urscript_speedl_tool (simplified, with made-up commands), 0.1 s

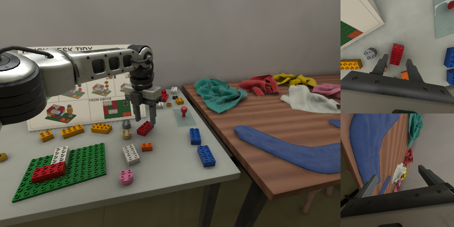R 441 203 285, 0 42 91, -44 -81 38, 110. L -87 287 456, 0 100 -1, 90 0 -43, 50. Base. Head 0 30. Camera 336, 0 50 87, 100 0 0

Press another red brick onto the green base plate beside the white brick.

right: speedl(in_tool([0.000, 0.000, 0.000, 0.00, 0.00, 0.00]), a=5)
right: rq_move(0)
left: speedl(in_tool([0.000, 0.000, 0.000, 0.00, 0.00, 0.00]), a=5)
left: rq_move(139)
set_base([0.000, 0.000, 0.00])
set_head([0.00, 0.00])
